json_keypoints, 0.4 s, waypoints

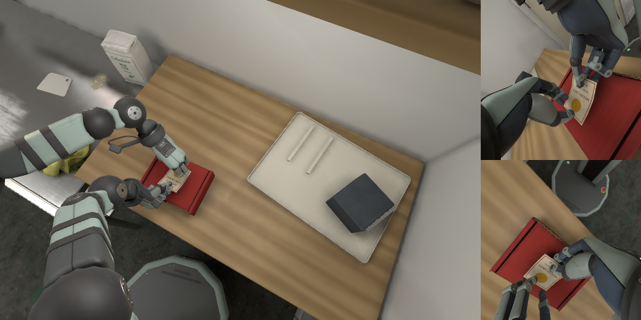R 474 -19 854, 75 -30 -60, -56 20 -80, 0, tips 13 34 104, 21 42 105, 5 43 105, -8 36 47. L 528 -31 863, -2 -4 -100, 44 90 -4, 20, tips 13 -23 104, 20 -55 105, 6 -56 105, -8 -34 55. Base. Camera 362 -272 1522, 33 11 -94, 25 -97 -2
{"right": {"points": [384.3, 17.3, 925.3, 479.3, -20.9, 861.9, 468.1, -16.8, 845.8], "thumb": [13.3, 33.6, 104.4], "index": [20.6, 42.0, 105.3], "middle": [5.3, 43.5, 104.7], "ring": [-8.3, 36.2, 47.0]}, "left": {"points": [530.6, -26.6, 982.8, 536.7, -13.1, 862.1, 519.4, -48.8, 863.7], "thumb": [12.7, -23.1, 104.3], "index": [19.8, -55.4, 105.1], "middle": [5.6, -55.5, 105.0], "ring": [-8.4, -33.7, 55.5]}, "base": [0.0, 0.0, 0.000]}

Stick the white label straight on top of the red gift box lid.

{"right": {"points": [383.9, 17.3, 924.7, 478.9, -20.8, 861.3, 467.7, -16.7, 845.2], "thumb": [15.8, 42.6, 101.4], "index": [19.0, 37.4, 103.5], "middle": [5.0, 40.7, 102.7], "ring": [-8.3, 36.3, 46.9]}, "left": {"points": [528.8, -30.3, 982.7, 537.6, -15.7, 862.2, 518.8, -50.9, 863.2], "thumb": [12.8, -22.9, 104.4], "index": [19.8, -55.3, 105.2], "middle": [5.6, -55.3, 105.2], "ring": [-8.4, -33.5, 55.7]}, "base": [0.1, -0.2, 0.000]}
